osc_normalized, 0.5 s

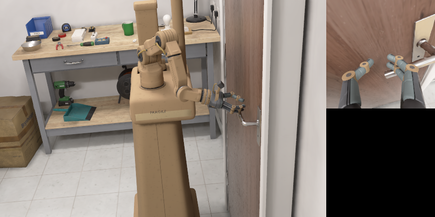R 364 340 1045, 7 96 -28, 95 -16 -28, 27, tips 0 -22 122, 10 20 123, -10 19 123. Camera 1782 53 1754, -90 -1 -44, 3 100 -9

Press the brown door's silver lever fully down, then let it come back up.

[-0.007, -0.005, -0.056, 0.004, -0.073, 0.022, 0.45, 0.000, 0.000, 0.000, 0.000, 0.000, 0.000, 0.000, 0.017, 0.007]
